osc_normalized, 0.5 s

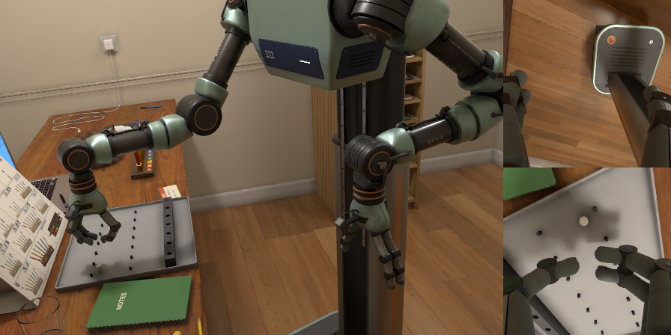R 578 -212 826, -1 0 -100, 77 -63 -1, 15, tips 0 -17 129, 12 16 131, -12 16 131. L 131 260 840, 0 0 -100, 0 -100 0, 126, tips 0 75 145, 12 -74 147, -12 -74 147. Base. Camera 698 873 1429, -42 -81 -40, -86 50 -9

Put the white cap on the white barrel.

[0.063, 0.106, 0.075, 0.007, -0.005, 0.550, 0.76, 0.000, 0.000, 0.000, 0.000, 0.000, 0.000, 0.000, 0.000, 0.000, 0.000, 0.000, 0.000, 0.000, 0.000, 0.000, -1.00, 0.000, 0.000, 0.000, 0.000, 0.000, 0.000, 0.000, 0.000, 0.000, 0.000, 0.000, 0.000]
